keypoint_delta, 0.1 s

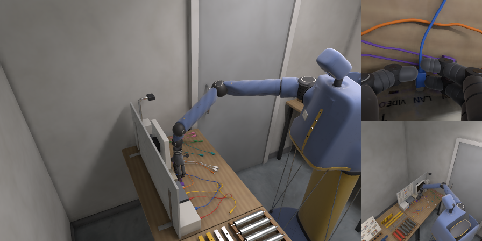R -53 1356 1310, 1 97 -25, 40 -23 -89, 6, tips 0 -18 158, 15 7 160, -15 15 160. Base. Camera 1389, -2 56 83, 100 3 0

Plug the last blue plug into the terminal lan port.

R495499498501498494496501505t500517490i500487492m500486492 B500500500
